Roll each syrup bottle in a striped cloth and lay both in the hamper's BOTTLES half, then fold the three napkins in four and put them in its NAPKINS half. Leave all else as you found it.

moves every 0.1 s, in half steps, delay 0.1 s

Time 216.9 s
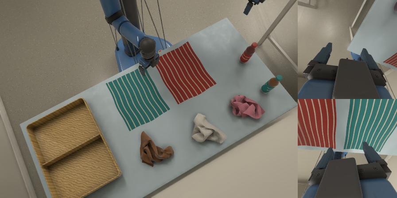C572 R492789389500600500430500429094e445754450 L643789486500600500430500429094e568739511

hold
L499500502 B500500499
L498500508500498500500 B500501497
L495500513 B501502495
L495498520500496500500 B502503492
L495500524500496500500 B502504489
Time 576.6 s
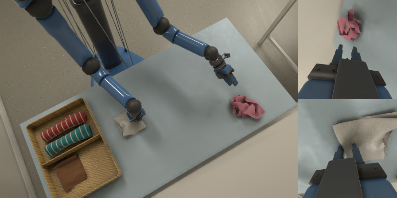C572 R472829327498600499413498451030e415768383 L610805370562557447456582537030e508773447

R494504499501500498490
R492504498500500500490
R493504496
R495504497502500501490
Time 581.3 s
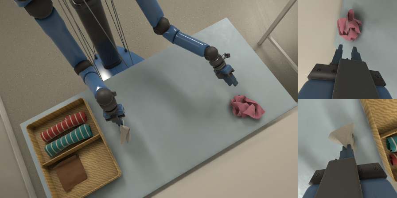C572 R455789310517593469404510475003e403774385 L610805370562557447456582537030e508773447

hold
R499494497500506496500
R498488495498514490500
R495482493497518487500
R494478490496520487500
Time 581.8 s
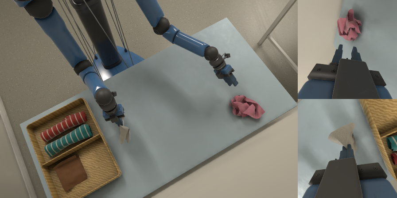C572 R455788310520592467403514482003e402774385 L610805370562557447456582537030e508773447

R493476487496522485500
R491472487497524483500
R489472486496524482500
R490472484496524482500
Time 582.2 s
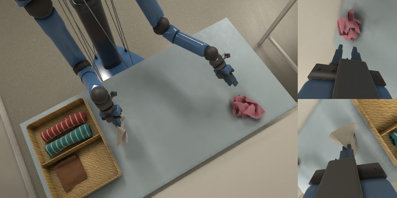C572 R453783307524589462403524496003e401774384 L610805370562557447456582537030e508773447

R488472483496526482500
R488474480496528482500
R486480479496526482500
R486482479496524482500
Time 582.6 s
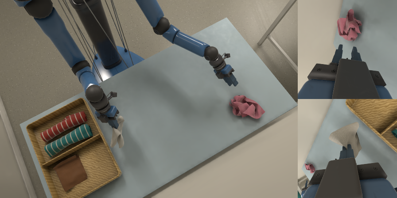C572 R450776303527584453409539516003e399775384 L610805370562557447456582537030e508773447

R481488470497524479500
R477494461500526478500
R471496452503526477500
R468496444501526476500
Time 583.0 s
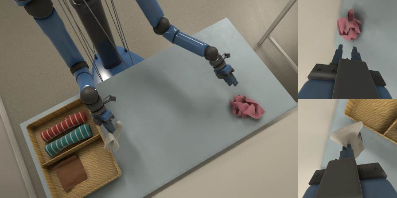C572 R447774297530579447419551530003e397775384 L610805370562557447456582537030e508773447

R466496438501526476500
R465496435503524477500
R464494435503524477500
R464496435501524476500
